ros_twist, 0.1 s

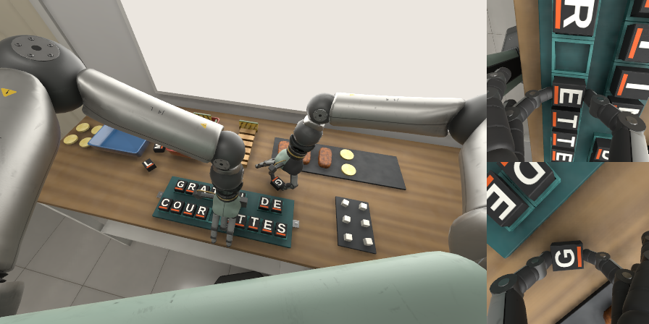R 466 -184 25, -8 24 -97, 85 52 6, 34, tips 0 -27 144, 23 93 137, 0 24 146, -23 91 138. L 352 8 38, -7 6 -100, 94 -34 -8, 35, tips 0 27 144, 23 -78 145, 0 -25 146, -23 -77 145. Base. Camera 128 -12 639, 58 -8 -81, -13 -99 0

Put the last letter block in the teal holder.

right_twist: {linear: {x: 0.000, y: 0.000, z: 0.000}, angular: {x: 0.00, y: 0.00, z: 0.00}}
right_gripper: {position: 0.019}
right_thumb: {thumb_x: 0.000, thumb_y: -0.010, thumb_z: 0.010}
right_index: {index_x: 0.000, index_y: -0.011, index_z: 0.008}
right_middle: {middle_x: 0.000, middle_y: 0.021, middle_z: 0.022}
right_ring: {ring_x: 0.000, ring_y: 0.000, ring_z: 0.000}
left_twist: {linear: {x: -0.001, y: 0.008, z: -0.006}, angular: {x: 0.00, y: 0.00, z: 0.00}}
left_gripper: {position: 0.020}
left_thumb: {thumb_x: 0.000, thumb_y: 0.049, thumb_z: 0.018}
left_index: {index_x: 0.000, index_y: 0.000, index_z: 0.000}
left_middle: {middle_x: 0.000, middle_y: -0.088, middle_z: 0.031}
left_ring: {ring_x: 0.000, ring_y: 0.000, ring_z: 0.000}
cmd_vel: {linear: {x: 0.000, y: 0.000}, angular: {z: 0.00}}
